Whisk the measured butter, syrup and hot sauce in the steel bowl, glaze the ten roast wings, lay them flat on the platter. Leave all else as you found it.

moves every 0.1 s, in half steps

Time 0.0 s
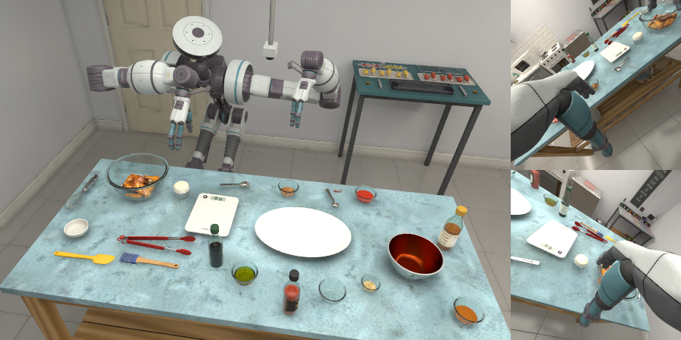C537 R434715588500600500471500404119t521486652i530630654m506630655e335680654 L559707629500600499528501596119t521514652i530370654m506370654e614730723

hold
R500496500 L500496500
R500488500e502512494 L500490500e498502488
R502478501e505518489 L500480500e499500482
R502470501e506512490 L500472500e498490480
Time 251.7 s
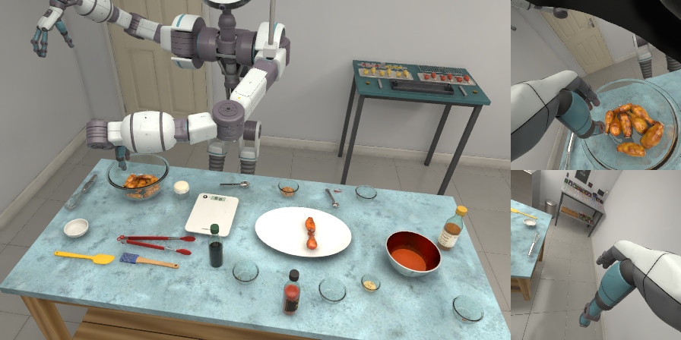C537 R290650664500600500446500416119t521486652i530630654m506630655e351656768 L380723554503600508517508402039t521472653i530412655m506413655e485669546

hold
hold
hold
Lt500503500i500497500m500497500
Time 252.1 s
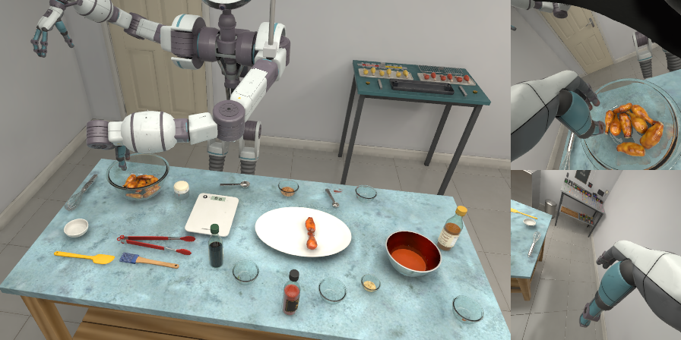C537 R289650664500600500446500416119t521486652i530630654m506630655e351656768 L380723554503600508517507402039t521472653i530412655m506413655e486669546

Lt500506500i500494500m500493500
Lt500509500i500491500m500490500
Lt500511500i500490500m500489500
Li500492500
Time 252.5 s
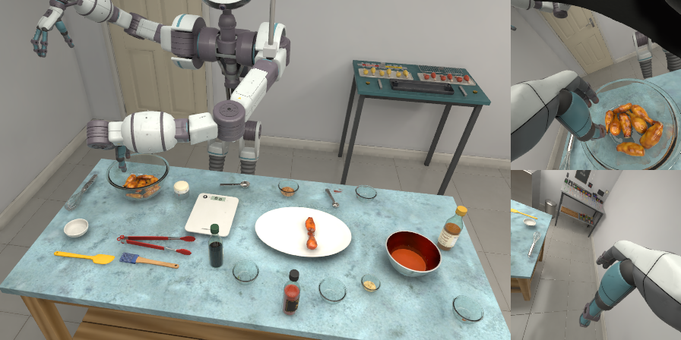C537 R290650664500600500446500416119t521486652i530630654m506630655e351656768 L380723554503600508518507402061t521482653i530402655m506401655e486669546

hold
hold
hold
L509508493508504501500
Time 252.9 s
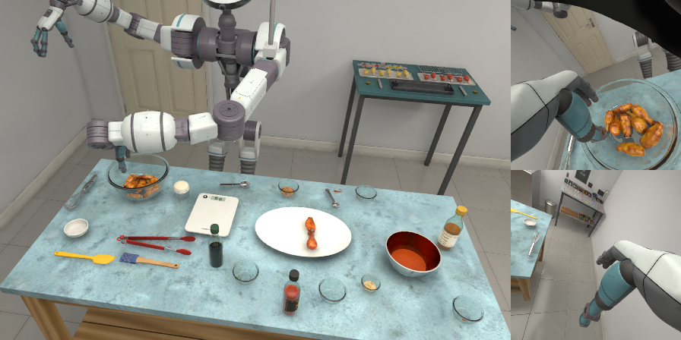C537 R289650664500600500446500416119t521486652i530630654m506630655e351656768 L380723554503600508517508402066t521485653i530399655m506399655e486669546

L527524480521512503500e502516502
L546544467535518505500e501528506
L558554455546522508500e488544518
L555560462547522507500e472556530
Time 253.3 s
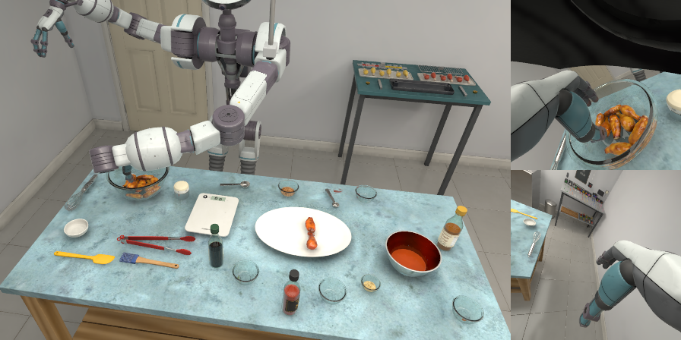C537 R290650664500600500446500416119t521486652i530630654m506630655e351656768 L389731548501594533504533406066t521485653i530399655m506399655e486675547

L545564477539518505500
L528564500525512503500
L514560516
L507554521
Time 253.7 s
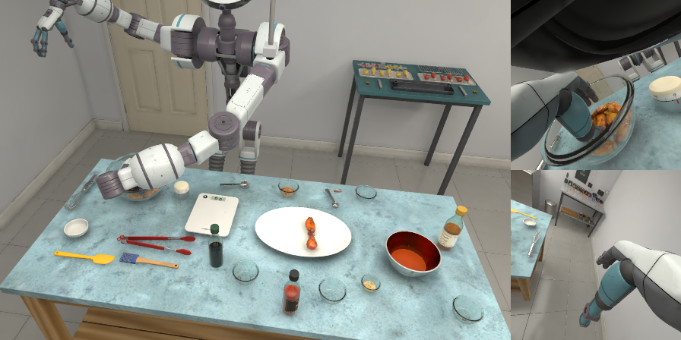C537 R289650664500600500446500416119t521486652i530630654m506630655e351656768 L395743550501589546496546412065t521484654i530399655m506399655e481685553

L503548522
L502538516t501502500
L500532514e497512506
L500526514e495508505
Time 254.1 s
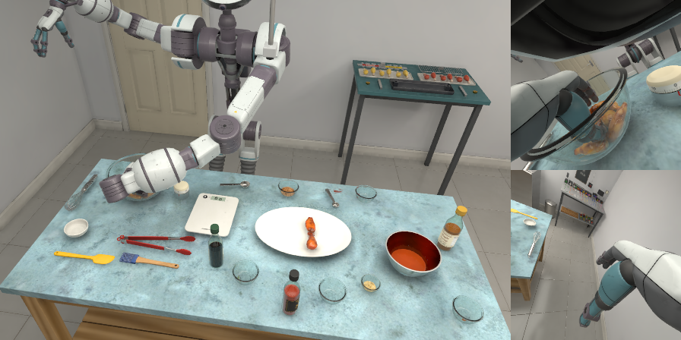C537 R290650664500600500446500416119t521486652i530630654m506630655e351656768 L395750553502589546497546411062t522481653i530399655m506399655e482689554

L499518508t500505500e495506505
L500510502502500500500t499506500e496506503
hold
Lt499507500
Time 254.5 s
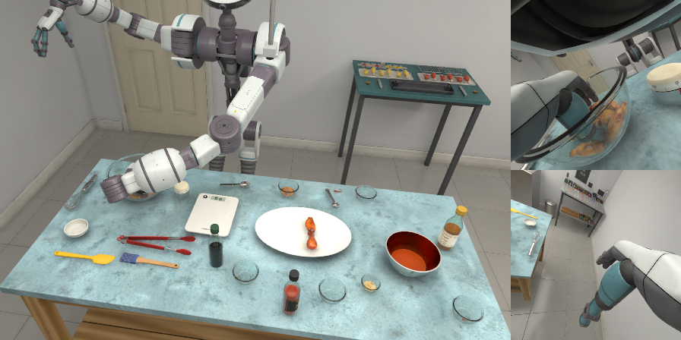C537 R290650664500600500446500416119t521486652i530630654m506630655e351656768 L395751554502589546497546411062t522482653i530399655m506399655e482689554

L498506500t499508500
L486504504
L475502508t498509500
L467502513t497510499
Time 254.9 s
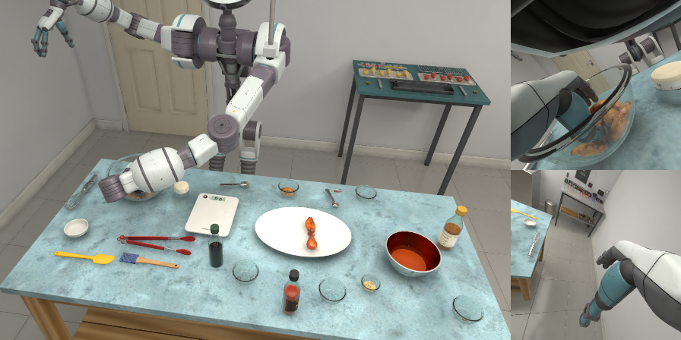C537 R290650664500600500446500416119t521486652i530630654m506630655e351656768 L392750554502589546497546411065t523484653i530399655m506399655e480689555

L468504517t496509499
L471506520
L473506526
L476506530t495504500
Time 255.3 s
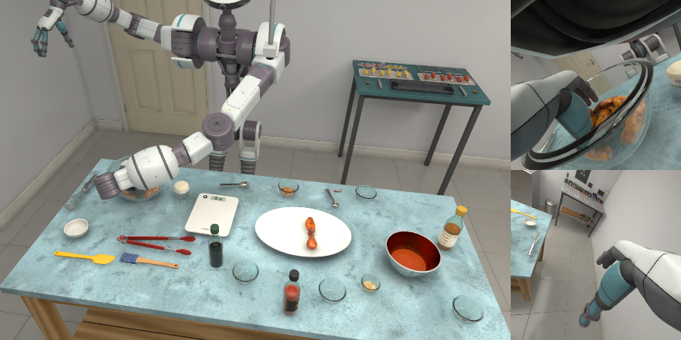C537 R290650664500600500446500416119t521486652i530630654m506630655e351656768 L387750558502589546497546411069t523488653i530399655m506399655e475689558

L478506531
L484502529t495502500
L489494524
L495480511t497500501e505492493
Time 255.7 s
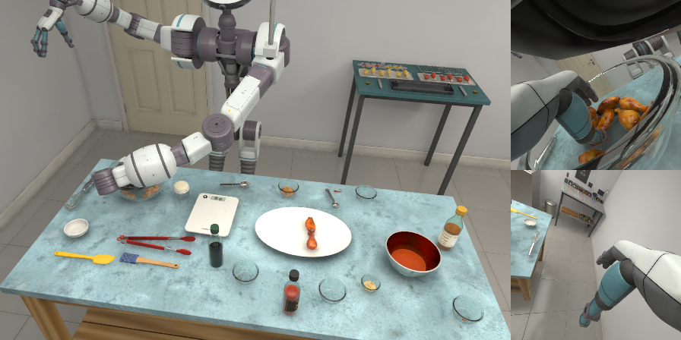C537 R289651664500600500446500416119t521486652i530630654m506630655e351656768 L384749563502589546497546411072t519491653i530399655m506399655e474690559

L498462498t498498501e504480487
L501442490498500500500t499496501e511468480
L501434492490500501500t502496500e522464473
L508418499474500502500t503496500e550446453
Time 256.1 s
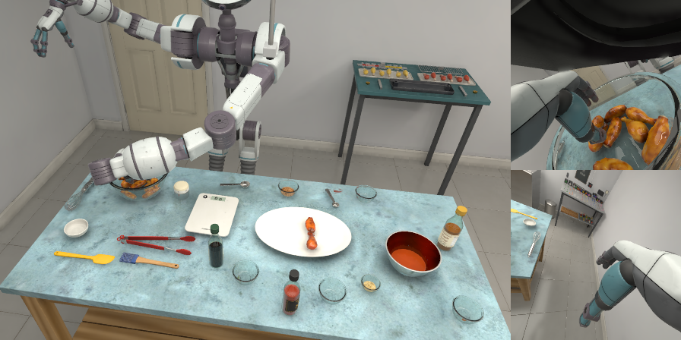C537 R289650664500600500446500416119t521486652i530630654m506630655e351656768 L384738561502591542496542409068t519487654i530399655m506399655e477684555

L514408510460500502500e565428442
L518414516458500502500e562426449
L516430516466500503500e545434463
L510460511480500501500
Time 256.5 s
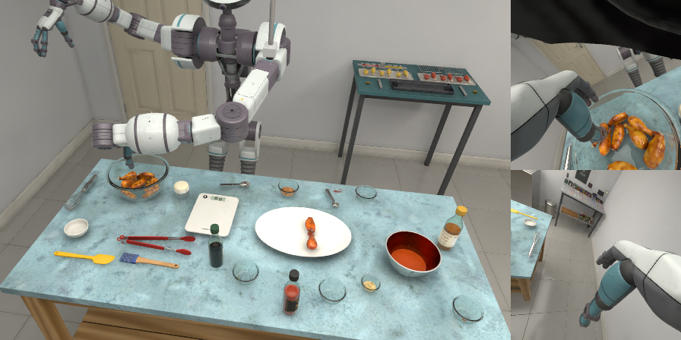C537 R290650664500600500446500416119t521486652i530630654m506630655e351656768 L388722563501599516496516401066t521485654i530399655m506399655e489670545

hold
hold
hold
hold
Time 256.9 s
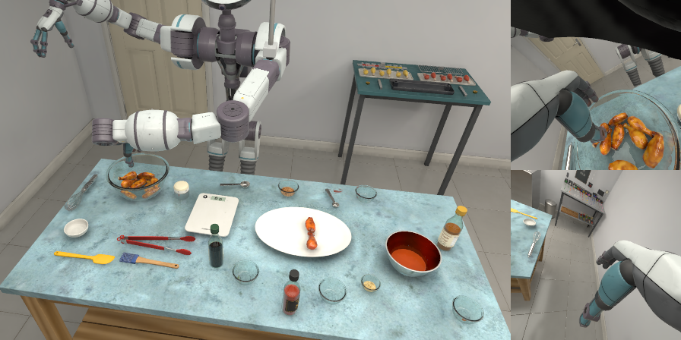C537 R289651664500600500446500416119t521486652i530630654m506630655e351656768 L387721563501599515496515401066t521485654i530399655m506399655e490668544

hold
L496500499498484500500i500501500m500502500
L489502495496468499500t501496500i500505500m500505500
L486502490495454497500m500505500
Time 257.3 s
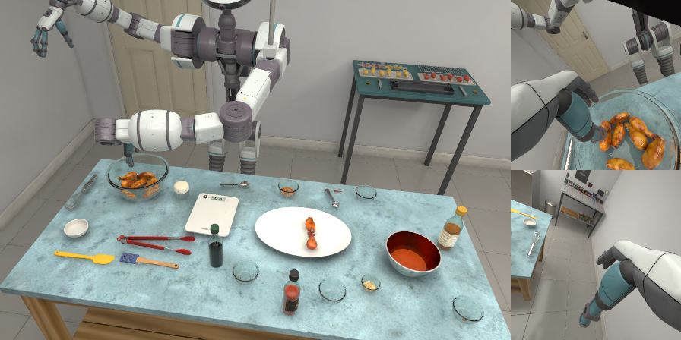C537 R289650664500600500446500416119t521486652i530630654m506630655e351656768 L386721562500599513510513401061t521483654i530402655m506402655e492668543

L484502490495448497500t500496500i500505500m500505500e544496484
L482502490495444497500t500496500i500504500m500504500e548492483
L482502490494442497500t500496500e548490483
L483504492494442497500t500499500m500501500e548488485
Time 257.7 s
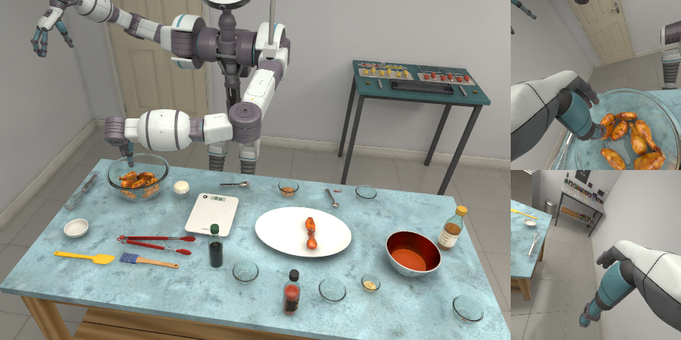C537 R290650664500600500446500416119t521486652i530630654m506630655e351656768 L382722560499600508547508412052t521479654i530406655m506406655e500667540

L483504492494442497500t500496499i500504499m500502499e544482486
L482502490494442499500t500500499i500501500m500501500e540476486
L481502491494444499500t500499500m500500501e535470487
L482502490494444499500m500499500e527462488
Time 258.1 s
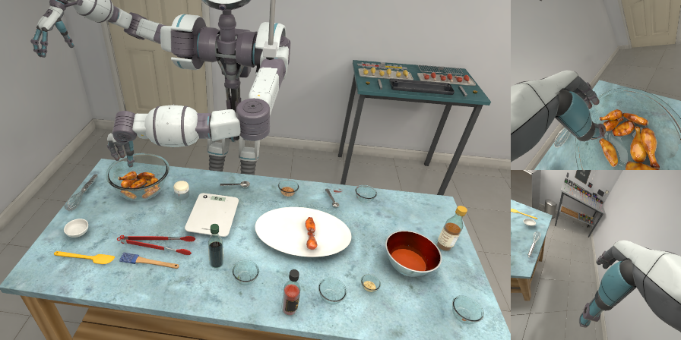C537 R290650664500600500446500416119t521486652i530630654m506630655e351656768 L379722558499600504577503437050t521478653i530407655m506407655e508662538

L483502492494446497500e519454491
L485502492496454499500e511456494
L489502495496466499500
L494502497498480500500
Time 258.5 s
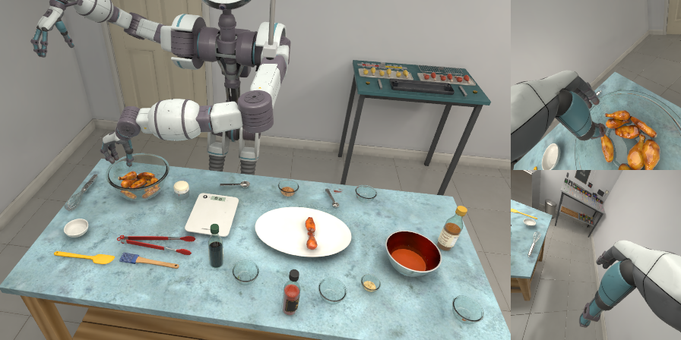C537 R289650664500600500446500416119t521486652i530630654m506630655e351656768 L376723557501600500592500461050t521477653i530407655m506407654e510654536

L498500498
hold
hold
hold
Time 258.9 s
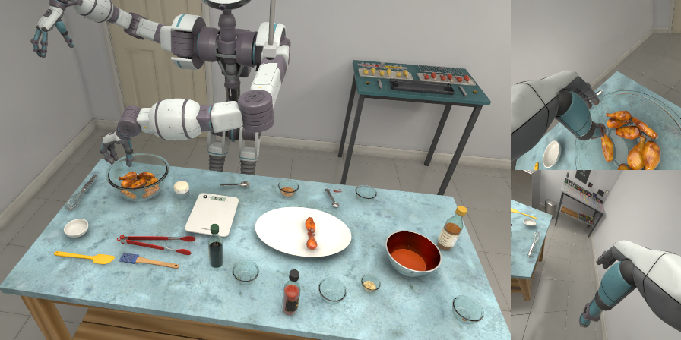C537 R290650664500600500446500416119t521486652i530630654m506630655e351656768 L376723556500600500593500463050t521477653i530407655m506407654e510653536

L524514497494486499500t500497500i500502500m500503501
L550530493488472500500t500496499i500504499m500501500
L573540488484460498500t500498500i500502500
L581546489484456498500m500501500
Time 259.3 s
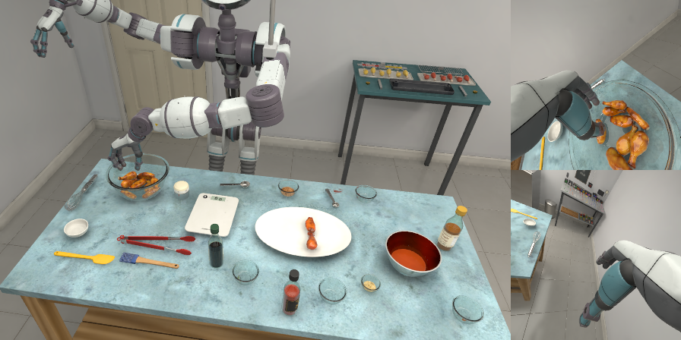C537 R289650664500600500446500416119t521486652i530630654m506630655e351656768 L386729554502600492598497483045t522474653i530410655m506408654e517647535

L577550487484456498500
L565556489486462500500
L539562489492476499500
L518566487496490501500e510544501
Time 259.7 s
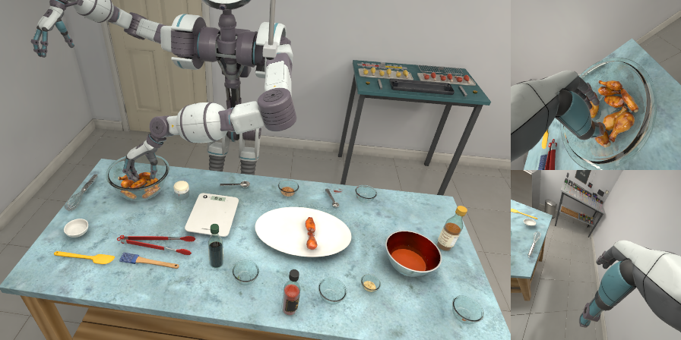C537 R290650664500600500446500416119t521486652i530630654m506630655e351656768 L397740552504599485600497505045t521475653i530409655m506409655e527650534

L505560489
L503552492
L501542494
L501538496500498498500
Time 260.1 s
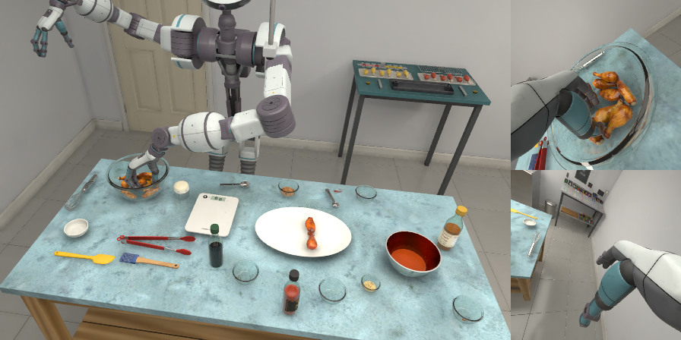C537 R289650664500600500446500416119t521486652i530630654m506630655e351656768 L398750550504599485600497505043t522473653i530409655m506409655e527657534

L500530502500492498500
L495518507500490498500
L495508507500492500500t500503500
L497502505
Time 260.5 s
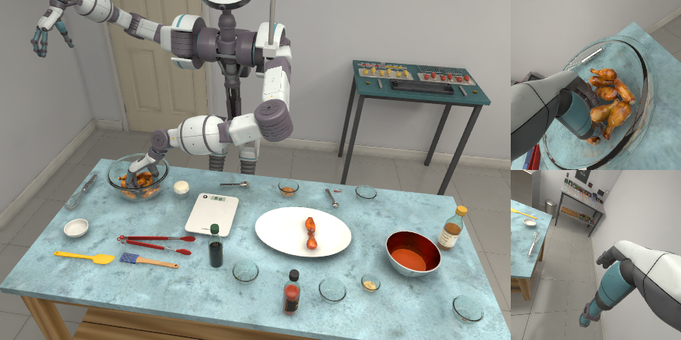C537 R289650664500600500446500416119t521486652i530630654m506630655e351656768 L397753550506599485599496511045t521474653i530409655m506409655e525661535

L500500502
hold
hold
L497504508500490500500t501502501
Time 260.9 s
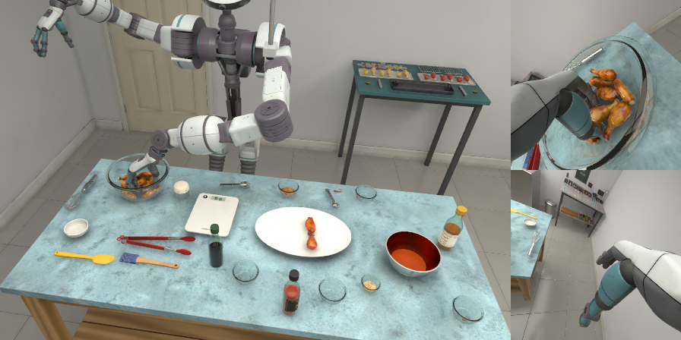C537 R290650664500600500446500416119t521486652i530630654m506630655e351656768 L397753551506599485599496511045t521475653i530409655m506409655e526662535

L494510515500482498500
L493512519500480498500e480524505
L496510515500482498500t501501500i500499500e484516504
L500510512i500498500
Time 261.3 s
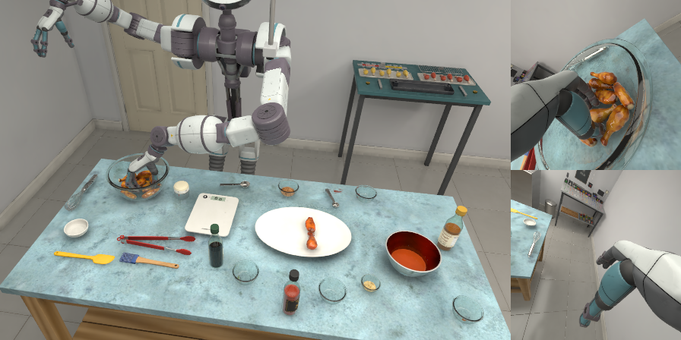C537 R290650664500600500446500416119t521486652i530630654m506630655e351656768 L396754553508599486597496524045t521475654i529411654m506409655e523665536

Li500497500
L501510504500500498500t502501500
Li501497501
Li501496501
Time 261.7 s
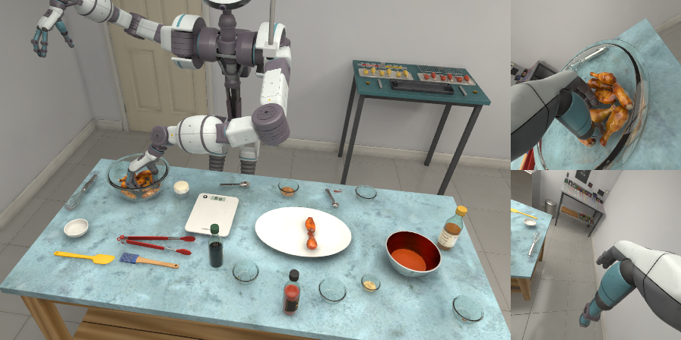C537 R290650664500600500446500416119t521486652i530630654m506630655e351656768 L396754554508599486597496525045t521475653i529411654m506409655e523666536

Lt501496500i501501501m500504500
Lt501494500i501503501m500505500
Lt500494500m500505500
Lt500495500i501505500m500505500
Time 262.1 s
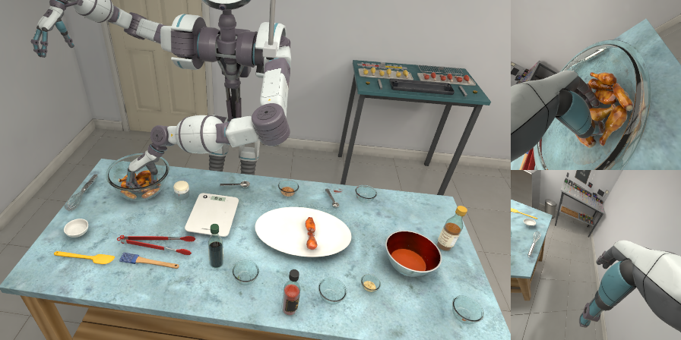C537 R290650664500600500446500416119t521486652i530630654m506630655e351656768 L396754554507599486597496525037t521471654i529413655m506413655e523666536

Lt500501500i501506500m500501500
Li501506500
Li500506500
Li500506500
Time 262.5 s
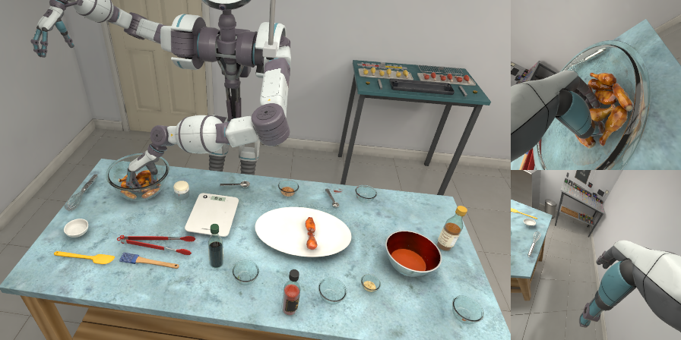C537 R290650664500600500446500416119t521486652i530630654m506630655e351656768 L395754554507599486597496525035t521472654i529418655m506414655e523666536

Li500506500
Li500506500
Li500507500
Lt501495499i500503499m500502499
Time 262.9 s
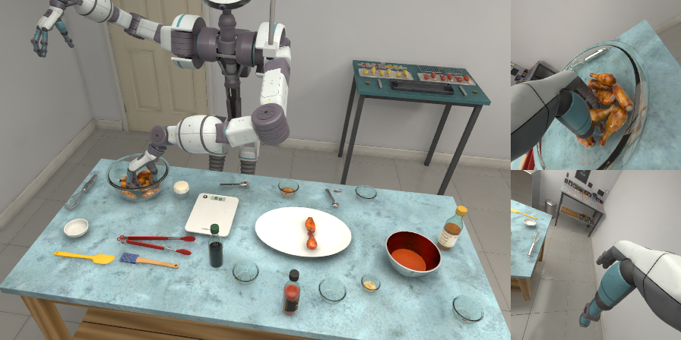C537 R290650664500600500446500416119t521486652i530630654m506630655e351656768 L395754554507599486597496525034t521473654i529423656m506414655e523666536

Lt501491498i500504498m500503499
Lt501487498i500505498m500504499
L504508499t501489498i500506498
Li500507498
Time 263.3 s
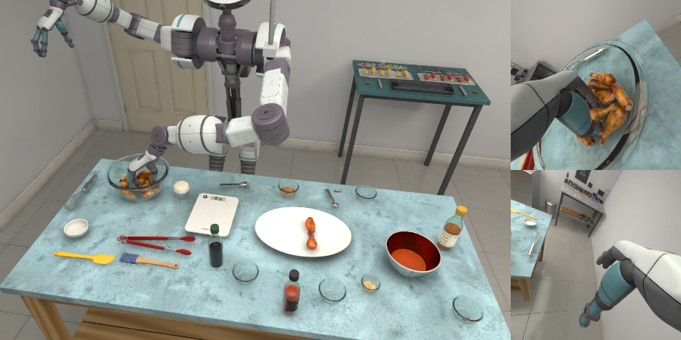C537 R290650664500600500446500416119t521486652i530630654m506630655e351656768 L396754554508599486597496525030t521469653i529422655m506415654e523666536

L502502500
L502496502
L500480502
L498458502t500494499i500505499m500502499
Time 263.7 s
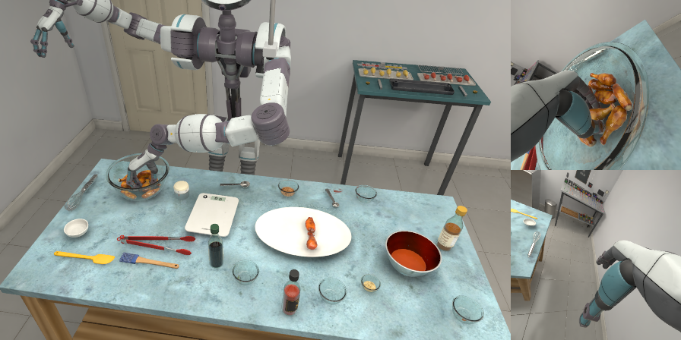C537 R289650664500600500446500416119t521486652i530630654m506630655e351656768 L396752554508599486597495525030t521469653i529422655m506416654e523665536

L498436502502500500500e501456494
L499420504504500501500e507446493
L498408498506500503500e515442494
L502404488509500505500e525442494
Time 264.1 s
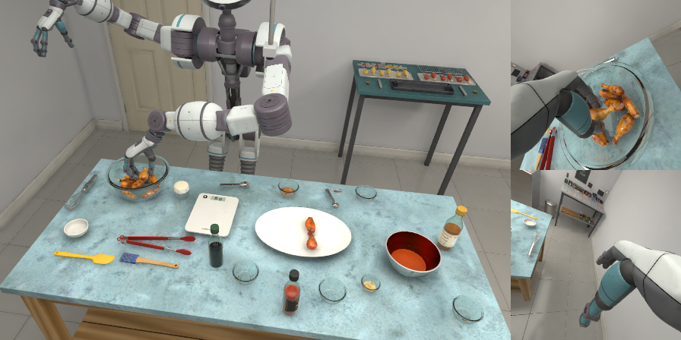C537 R289650664500600500446500416119t521486652i530630654m506630655e351656768 L395735555507599489597496524030t521470653i529422655m506416654e524655535

L509414464511498505500
L519432437509500505500t500492498i500506498
L523454422509500505500t500491498m500503499
L522472426
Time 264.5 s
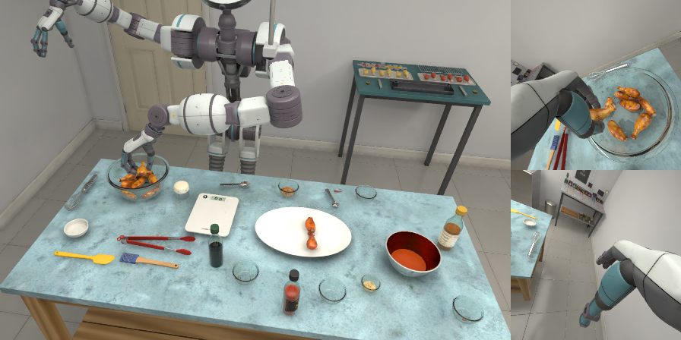C537 R290650664500600500446500416119t521486652i530630654m506630655e351656768 L399722543503600495597498524030t521470653i530423654m506416654e533647534

L513488452504500501500e524490501
L505496477e510492501
Lm500502500e504496499
L500502502500498500500t500493499i500504499
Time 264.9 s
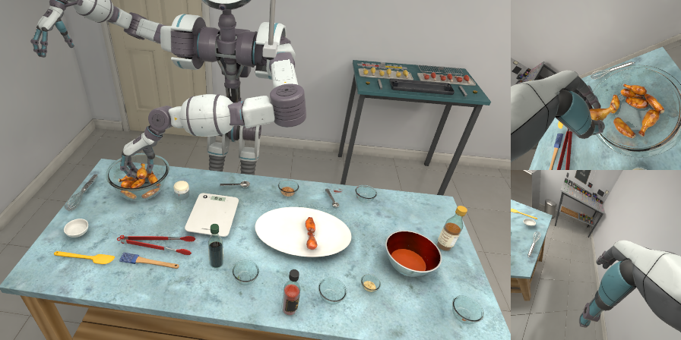C537 R289650664500600500446500416119t521486652i530630654m506630655e351656768 L400721538503600496597498524030t521470653i530423654m506416654e536646534

hold
hold
L500500500
Lt501495499i500504499m500502499
